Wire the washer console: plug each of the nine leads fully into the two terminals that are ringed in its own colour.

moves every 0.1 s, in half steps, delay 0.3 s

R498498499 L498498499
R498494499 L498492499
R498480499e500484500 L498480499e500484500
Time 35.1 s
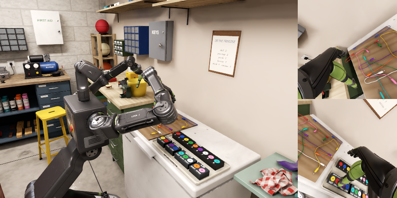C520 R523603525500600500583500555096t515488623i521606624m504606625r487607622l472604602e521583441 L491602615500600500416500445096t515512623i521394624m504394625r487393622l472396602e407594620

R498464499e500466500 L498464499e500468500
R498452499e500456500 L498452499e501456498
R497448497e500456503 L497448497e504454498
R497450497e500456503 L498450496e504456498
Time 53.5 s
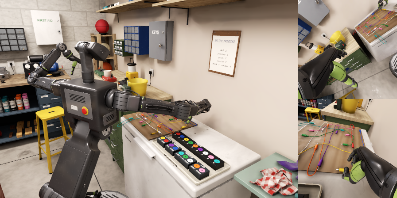C520 R566658563459591489472500596011t517529606i517565607m506543575r490540566l479539560e547602490 L367578615500600500414500449096t515512623i521394624m504394625r487393622l472396602e304583574

hold
hold
hold
hold
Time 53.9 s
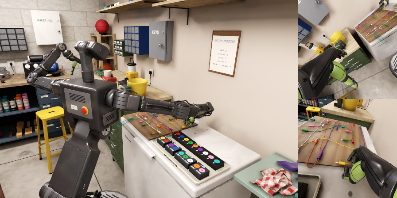C520 R568662561459591488472500596011t517529606i517565607m506543575r490540566l479539560e547603493 L367578615500600500414500449096t515512623i521394624m504394625r487393622l472396602e304583573

R498498499
hold
R498498499
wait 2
R494500500500492500500
R489504504500484500500
R485506505500480500500
R485508503500478500500
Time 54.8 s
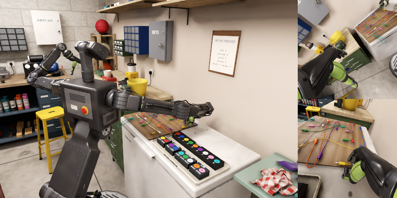C520 R568662561459591488471500596011t517529606i517565607m506543575r490540566l479539560e547603493 L367578615500600500414500449096t515512623i521394624m504394625r487393622l472396602e304583573

R486510504500480500500
R487512502500484500500
R493514499
R497514497500496500500
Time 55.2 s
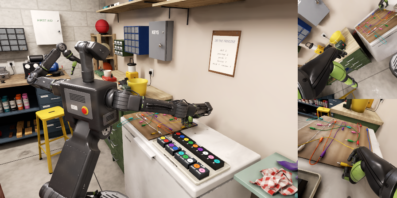C520 R565664562462591482457500590011t517529606i517565607m506543575r490540566l479539560e545604499 L367578615500600500414500449096t515512623i521394624m504394625r487393622l472396602e304583573

R498510499
R498506499
hold
hold
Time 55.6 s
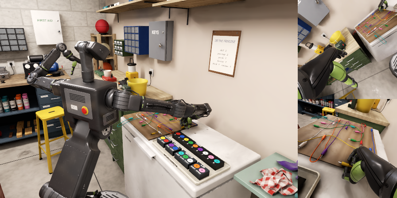C520 R564667562463591480452500588011t517529606i517565607m506543575r490540566l479539560e543606504 L367578615500600500414500449096t515512623i521394624m504394625r487393622l472396602e304583573

hold
R500500497
R500502497
R500506497
R500498497i500500501
hold
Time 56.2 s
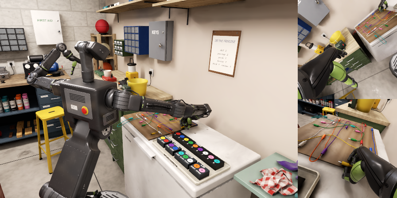C520 R564668562463591480452500588011t517529606i517565607m506543575r490540566l479539560e543606505 L367578615500600500414500449096t515512623i521394624m504394625r487393622l472396602e304583573

hold
hold
hold
hold
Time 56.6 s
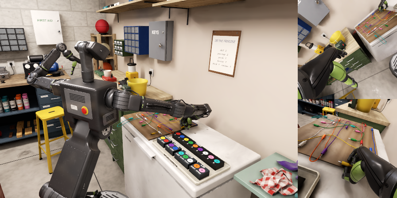C520 R564668562463591480452500588011t518529606i518565608m506543575r490540566l479539560e543606505 L367578615500600500414500449096t515512623i521394624m504394625r487393622l472396602e304583573

R498498499498500499500t500505500i500495500
hold
R500498497i501495500
R500498497500502500500i501495500
Rt500501500i501495500
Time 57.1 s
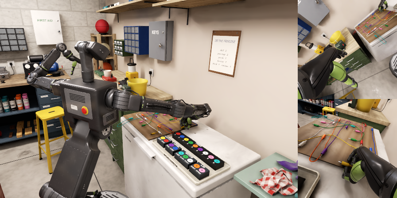C520 R564668562463591479452500588008t517531606i518563608m506543575r490540566l479539560e543606505 L367578615500600500414500449096t515512623i521394624m504394625r487393622l472396602e304583573

Rt500498500i500495500
Ri500499500
Rt500502498i500498498m500500499r500500499l500500499
Rt501507497i501496497m500500497r500500497l501500497
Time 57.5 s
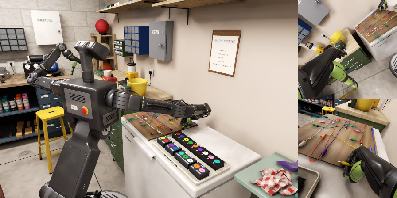C520 R564668562463591479452501588002t518533606i519558608m506543575r490540566l479539560e543606504 L367578615500600500414500449096t515512623i521394624m504394625r487393622l472396602e304583573

Rt501508497i501494496
Rt501506498m500500497r500500497l501501497
R500492497t500506498i501493497m500500497r500500497l501500497
R498474499m500500497
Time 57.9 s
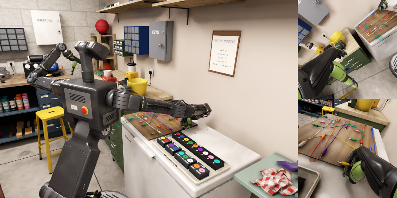C520 R564668562463591480453501588001t518534605i519556607m506543573r490540564l479539558e543606504 L367578615500600500414500449096t515512623i521394624m504394625r487393622l472396602e304583573

R498452499503500497500t500507497i501492497m500500497r500500497l500500498
R498428499505502491500t501507497m500500497r500501497l500500498
R498410496506504487500
R495404496510504482500m500500497r500501498l500501498
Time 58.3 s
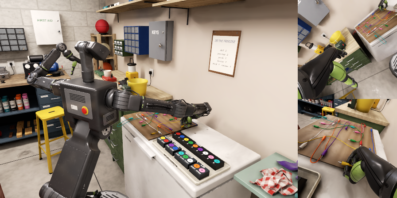C520 R564664562463591480452500588000t517535606i519556608m506543569r490540561l479539555e544605503 L367578615500600500414500449096t515512623i521394624m504394625r487393622l472396602e304583573

R494406498511504481500e511456438
R496414499510504482500e506460453
R496426499510504485500m500501498r500501498l500501499e504470464
R497446497506504490500
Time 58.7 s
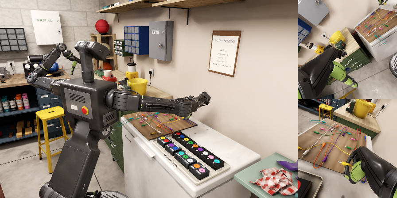C520 R564646562474595486455501589000t518534606i519555608m506543566r490541558l479540552e548597489 L367578615500600500414500449096t515512623i521394624m504394625r487393622l472396602e304583573

R500466497504502493500
R498484499m500501499r499502499
R498494499
hold
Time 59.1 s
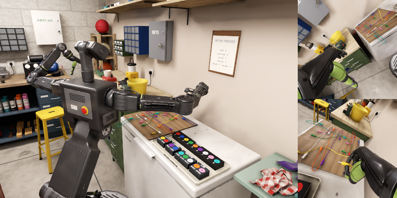C520 R564632562484598492457500591000t518534606i519555608m506544563r490542556l478541551e549590481 L367578615500600500414500449096t515512623i521394624m504394625r487393622l472396602e304583573

hold
B500501499
B501504491
B503510478
B506518464
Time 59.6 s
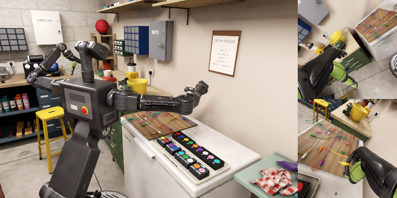C520 R564631562484598493457500590001t518534606i519555608m506545563r490543556l478541551e549590480 L367578615500600500414500449096t515512623i521394624m504394625r487393622l472396602e304583573

B508525452
B510529441
B511533433
B512535429
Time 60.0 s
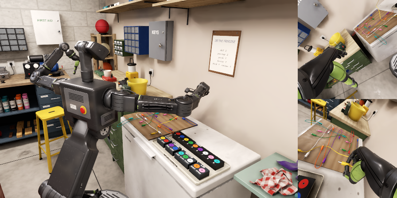C520 R565631555484598494463500593001t518534606i519555608m506545563r490543556l478541551e544590475 L372577620500600500411500454096t515512623i521394624m504394625r487393622l472396602e305583583

B512535428
B512534430
B511532435
B510528443
